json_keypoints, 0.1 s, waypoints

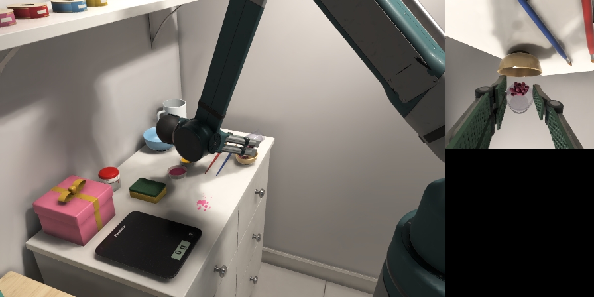R 583 -378 876, -52 -74 -42, 82 -58 0, 49. Camera 279 616 1441, 32 -81 -49, -93 -37 0
{"arm": {"points": [646.2, -288.9, 926.8, 555.2, -357.6, 875.7, 611.6, -397.6, 876.0]}}

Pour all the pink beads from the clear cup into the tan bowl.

{"arm": {"points": [651.9, -282.7, 910.9, 558.1, -356.1, 874.8, 611.4, -394.8, 874.9]}}
